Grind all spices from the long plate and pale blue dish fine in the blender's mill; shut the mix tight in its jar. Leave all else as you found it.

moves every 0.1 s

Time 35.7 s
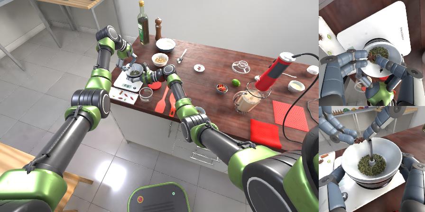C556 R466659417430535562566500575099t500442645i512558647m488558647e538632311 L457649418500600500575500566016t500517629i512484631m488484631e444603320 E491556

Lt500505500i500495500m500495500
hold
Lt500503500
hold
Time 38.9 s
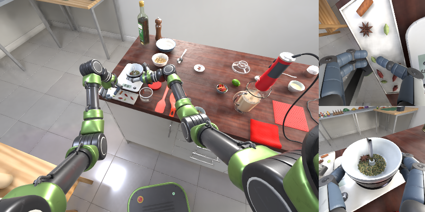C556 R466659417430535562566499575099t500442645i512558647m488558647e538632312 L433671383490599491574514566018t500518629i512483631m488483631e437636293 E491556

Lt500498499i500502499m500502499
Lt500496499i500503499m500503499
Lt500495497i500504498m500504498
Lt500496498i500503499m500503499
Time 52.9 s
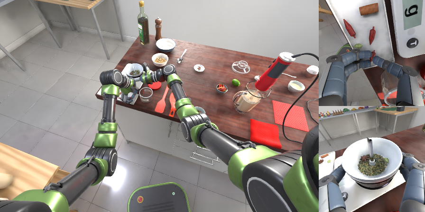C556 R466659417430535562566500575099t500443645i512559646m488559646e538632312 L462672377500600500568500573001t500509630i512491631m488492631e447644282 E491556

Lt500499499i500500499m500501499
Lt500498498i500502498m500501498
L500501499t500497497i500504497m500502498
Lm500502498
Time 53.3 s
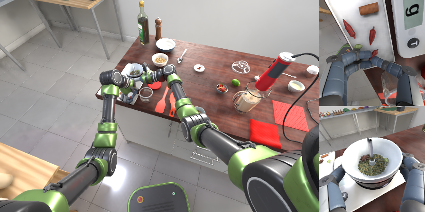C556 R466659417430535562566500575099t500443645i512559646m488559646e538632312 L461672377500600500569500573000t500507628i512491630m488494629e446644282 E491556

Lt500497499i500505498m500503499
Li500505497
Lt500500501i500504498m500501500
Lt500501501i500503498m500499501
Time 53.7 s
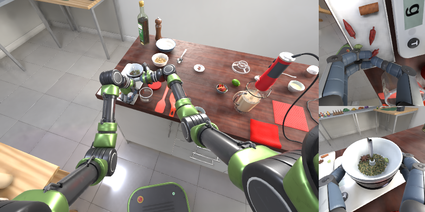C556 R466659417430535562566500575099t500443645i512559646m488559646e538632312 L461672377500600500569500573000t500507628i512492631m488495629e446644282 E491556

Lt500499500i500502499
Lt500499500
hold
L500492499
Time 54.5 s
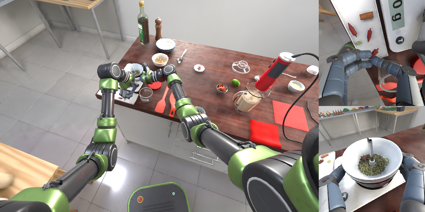C556 R466659417430535562566499575099t500443645i512559646m488559646e538632312 L462662380500600500569500573000t500507628i512491631m488495630e447641286 E491556

L503448537
L503449542500499501500
L503453544
L503462545
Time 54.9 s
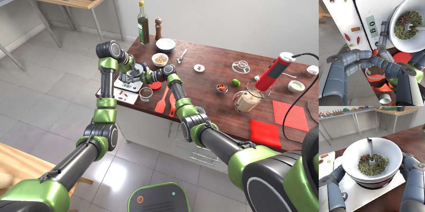C556 R466659417430535562566500575099t500443645i512559646m488559646e538632312 L463646394500600499568501573000t500507628i512491631m488495630e447630301 E491556

L503473546
L503486547
L503497548t500499499
L502502538t500498499i500503498
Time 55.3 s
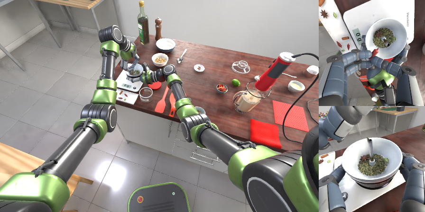C556 R466659417430535562566499575099t500443645i512559646m488558646e538632311 L464642410499600499568501573000t500507628i512491631m488495630e448615313 E491556

L501502523m500501499
Lt500497499i500504498
Lt500498499
Lt500500499i500502499m500499501
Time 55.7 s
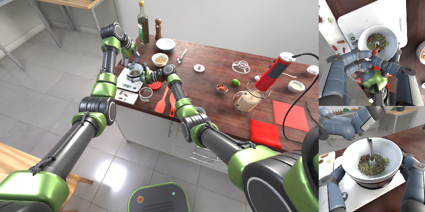C556 R466659417430535562566500575099t500443645i512559646m488558646e538632311 L464642414499600500568501573000t500507628i512491631m488495629e449609317 E491556

hold
L500500499t500499500
Lt500499500i500501499m500500499
Lt500500501i500499500
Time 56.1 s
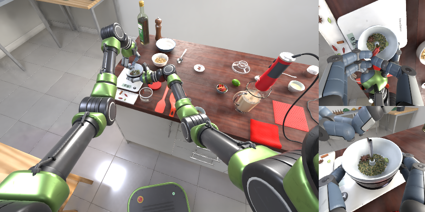C556 R466659417430535562566500575099t500443645i512559646m488559646e538632311 L464643414499600500568501573000t500507628i512492631m488494629e449609317 E491556

Lt500502500i500497500m500499499
Lt500504500i500496500m500497500
Lt500508500i500492500m500492500
Lt500510501i500492500m500489501
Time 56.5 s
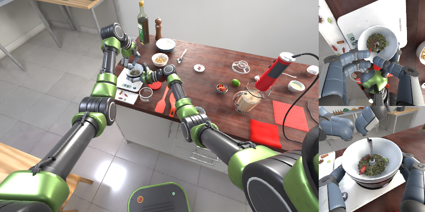C556 R466659417430535562566500575099t500443645i512559646m488558646e538632311 L464643414499600500568501573007t500512628i512487631m488490629e449609317 E491556

hold
Lt500505501m500494501
Lm500497501
hold
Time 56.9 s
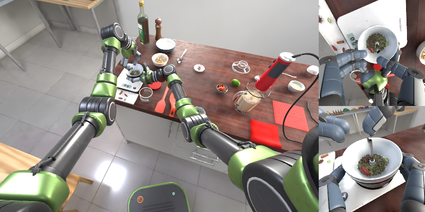C556 R466659417430535562566500575099t500443645i512559646m488558646e538632311 L464643414499600500568501573019t500518629i512482631m488483630e449609317 E491556

Lt500501500
hold
hold
hold
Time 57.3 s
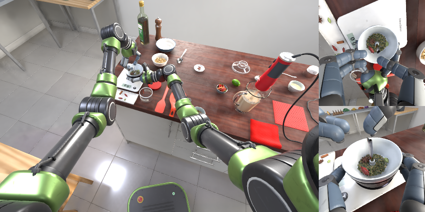C556 R466659417430535562566500575099t500443645i512559646m488558646e538632311 L464643414499600500568501573020t500519629i512482631m488482630e449609317 E491556

hold
L496497480t500501500i500499500m500499500
L490497464500498500500
L476505457500494500500t500501500
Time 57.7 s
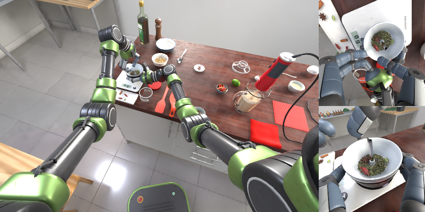C556 R466659417430535562566500575099t500443645i512559646m488559646e538632311 L462642408499600500567500574021t500520629i512481631m488482631e448614314 E491556

L463514463500490500500m500499500
L452523471500487500500
L446527477500485500500
L444530480500484500500
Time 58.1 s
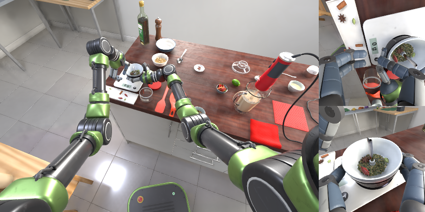C556 R466659417430535562566500575099t500443645i512559646m488558646e538632312 L447650399500600500556500583022t500520629i512481631m488481631e442626305 E491556

L443530481500484500500
L443530480500484500500
L445530481500485500500
L451532482500487500500
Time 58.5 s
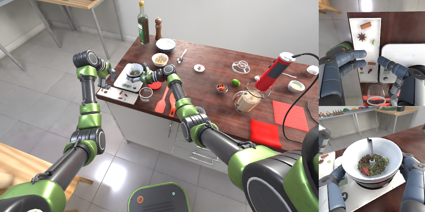C556 R466659417430535562566499575099t500443645i512559646m488558646e538632312 L429660393500600500541500591022t500520629i512481631m488481631e436633297 E491556

L459533486500489500500
L474532490
L487528494500496500500
L496518497
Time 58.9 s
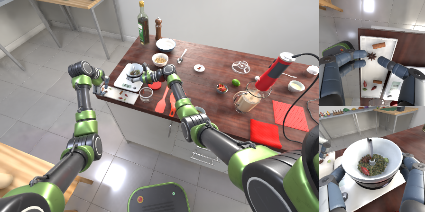C556 R466659417430535562566499575099t500443645i512559646m488558646e539632312 L420670391501600500533500594022t500520629i512481631m488481631e432636292 E491556

hold
hold
hold
L501499499
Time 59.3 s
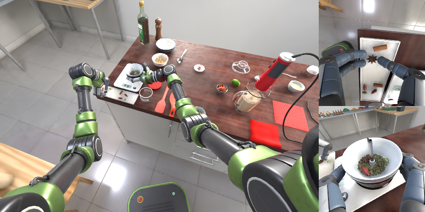C556 R466659417430535562566499575099t500443645i512559646m488558646e538632312 L420671390500600500533500594022t500520629i512481631m488481631e432637291 E491556

hold
hold
hold
L501498500
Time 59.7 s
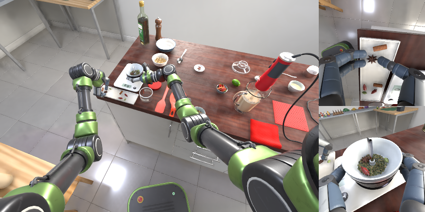C556 R466659417430535562566499575099t500443645i512559646m488558646e538632312 L420671391500600500533500594022t500520629i512481631m488481631e432637291 E491556

hold
hold
L501499499
hold
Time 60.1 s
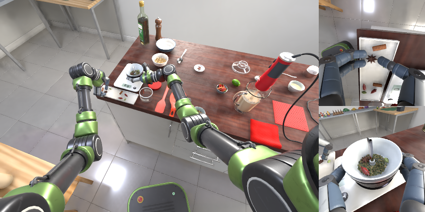C556 R466659417430535562566499575099t500443645i512559646m488558646e538632312 L420671391500600500533500594022t500520629i512481631m488481631e432637292 E491556

hold
hold
hold
hold
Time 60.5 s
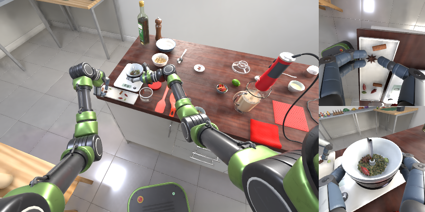C556 R466659417430535562566499575099t500443645i512559646m488558646e538632312 L420671391500600500533500594022t500520629i512481631m488481631e432637292 E491556

hold
hold
Lt500496500i500504500m500504500
L501500499t500495500i500505500m500505500
